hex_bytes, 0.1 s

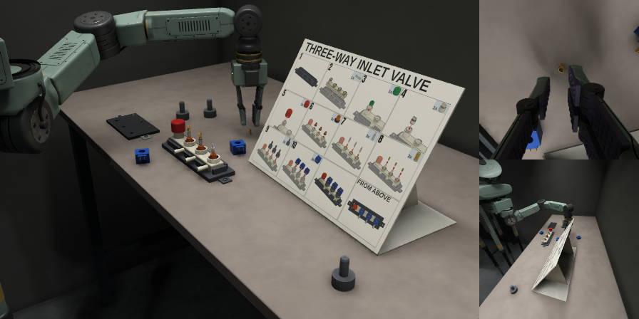R 14 489 1260, -1 100 -1, 99 1 15, 20. Base. Camera 1391, -1 44 90, 100 2 0

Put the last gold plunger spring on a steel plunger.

80B7FD815800800800D5E800800800
